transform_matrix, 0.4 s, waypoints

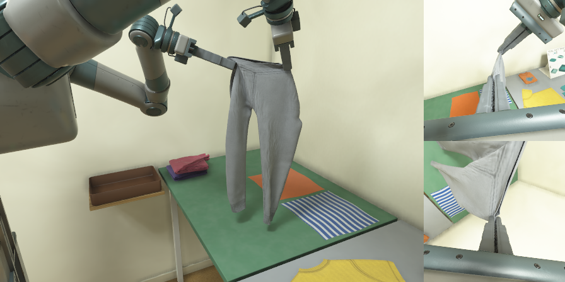R 701 -141 1347, 59 36 -73, 43 62 65, 3. L 570 -41 1349, 84 -40 -38, -41 -91 6, 3. Base. Camera 62 -746 1414, 50 80 -33, 84 -54 -3
right matrix: -0.685 0.433 0.585 0.701 0.698 0.620 0.358 -0.141 -0.208 0.654 -0.727 1.347; gripper: 0.003
left matrix: 0.369 -0.408 0.835 0.570 -0.106 -0.911 -0.398 -0.041 0.923 0.058 -0.380 1.349; gripper: 0.003
base: 0.000 0.000 0.000

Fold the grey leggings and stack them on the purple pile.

right matrix: -0.750 0.259 0.609 0.687 0.521 0.799 0.301 -0.179 -0.409 0.543 -0.733 1.359; gripper: 0.000
left matrix: 0.370 -0.447 0.814 0.534 -0.091 -0.890 -0.447 -0.106 0.925 0.091 -0.370 1.354; gripper: 0.000
